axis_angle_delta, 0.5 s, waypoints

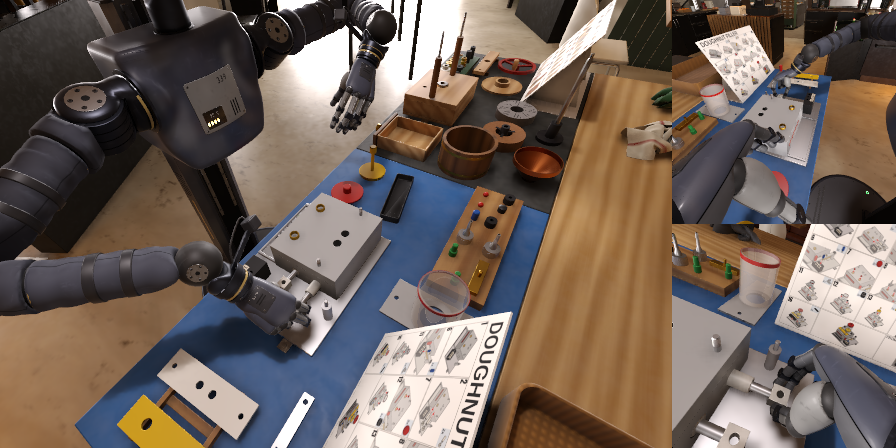R 493 -205 37, -2 34 -94, 100 4 -1, 16, tips 14 31 124, 24 62 125, 6 63 125, -10 43 56, -22 42 51. L 300 198 219, -44 -37 -82, -64 76 0, 96, tips 15 10 124, 21 -102 125, 4 -104 125, -12 -104 122, -28 -102 103. Base. Camera 762 -371 625, -43 50 -75, 80 60 -5

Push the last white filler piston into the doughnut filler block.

right position: 0.0 1.2 0.1; rotation: 0.82 -0.44 0.37 0.1; gripper: 0.2; thumb: 0.2 2.3 -0.8; index: -0.2 -1.1 -0.4; middle: -0.1 -1.1 -0.4; ring: 0.0 0.0 0.0; little: 0.1 -0.1 0.1
left position: 0.0 0.0 0.0; thumb: 0.0 0.0 0.0; index: 0.0 -0.1 0.0; middle: 0.0 0.0 0.0
base: 0.0 0.0 0.0
